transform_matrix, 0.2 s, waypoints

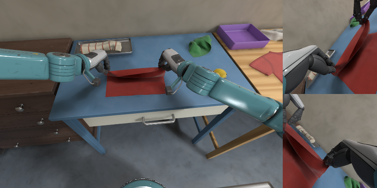R 594 -138 877, 54 14 -83, 80 22 56, 0, tips 15 42 124, 23 49 125, 4 50 126. L 608 98 864, 30 -14 -94, -85 40 -33, 0, tips 14 -36 126, 21 -50 125, 4 -51 126. Base. Head -6 54. Camera 178 -8 1262, 58 -6 -81, -10 -99 0
right matrix: -0.260 0.800 0.541 0.594 0.966 0.216 0.145 -0.138 -0.001 0.560 -0.828 0.877; gripper: 0.000; thumb: 0.015 0.042 0.124; index: 0.023 0.049 0.125; middle: 0.004 0.050 0.126
left matrix: -0.427 -0.853 0.301 0.608 -0.904 0.404 -0.139 0.098 -0.003 -0.331 -0.944 0.864; gripper: 0.000; thumb: 0.014 -0.036 0.126; index: 0.021 -0.050 0.125; middle: 0.004 -0.051 0.126
base: 0.000 0.000 0.000
head: -0.100 0.948

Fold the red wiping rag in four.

right matrix: -0.260 0.801 0.540 0.581 0.966 0.217 0.143 -0.139 -0.002 0.559 -0.829 0.867; thumb: 0.016 0.059 0.118; index: 0.020 0.037 0.120; middle: 0.005 0.044 0.123
left matrix: -0.427 -0.858 0.286 0.596 -0.904 0.406 -0.130 0.098 -0.005 -0.314 -0.949 0.857; thumb: 0.017 -0.057 0.118; index: 0.020 -0.039 0.121; middle: 0.005 -0.046 0.123
